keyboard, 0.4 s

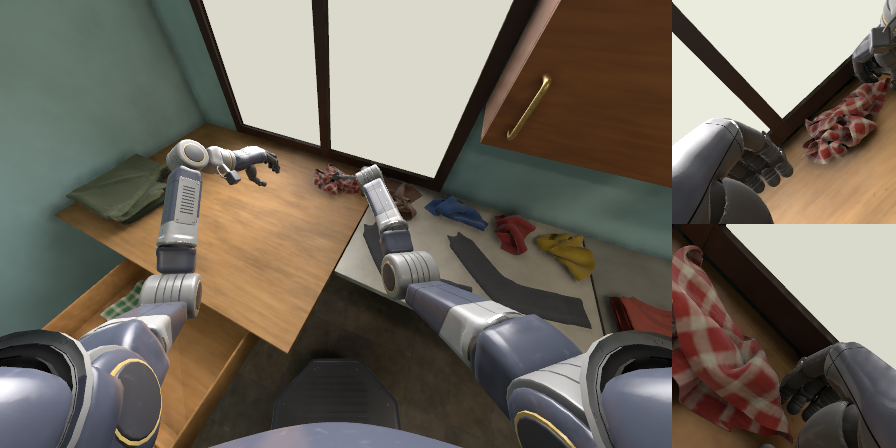R 111 607 649, 4 98 20, 17 -21 96, 35, tips 15 22 124, 21 72 125, 4 71 125, -13 71 122, -28 75 109. L -210 467 555, 22 94 26, -60 34 -72, 42, tips 15 -19 124, 21 -75 125, 4 -75 125, -12 -76 121, -28 -78 109. Base. Head 0 52. Camera 1387, 0 79 61, 100 0 0

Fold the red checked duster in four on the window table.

R> x13 thumb 0 5 0 index 0 -5 0 middle 0 -6 0 ring 0 -8 0 little 0 -6 0 L> x1
